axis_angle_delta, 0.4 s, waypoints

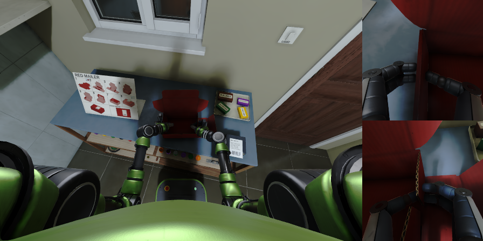R 552 -113 22, 83 15 -53, 13 -99 -8, 0, tips 0 -8 128, 12 7 131, -12 7 131. L 538 120 37, 67 -2 -74, 0 -100 3, 11, tips 0 11 122, 12 -17 128, -12 -17 128. Base. Camera 95 1 834, 50 0 -86, 1 -100 0

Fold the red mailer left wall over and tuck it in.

right position: -0.1 0.2 -0.5; rotation: 0.09 -0.98 0.17 2.1; thumb: 0.0 1.3 -0.9; index: 0.0 -1.2 -0.7; middle: 0.0 -1.2 -0.7
left position: 0.0 0.4 -1.2; rotation: 0.64 0.17 0.75 0.6; gripper: 0.0; thumb: 0.0 -0.6 -0.1; index: 0.0 1.0 -0.3; middle: 0.0 1.0 -0.3
base: 0.0 0.0 0.0
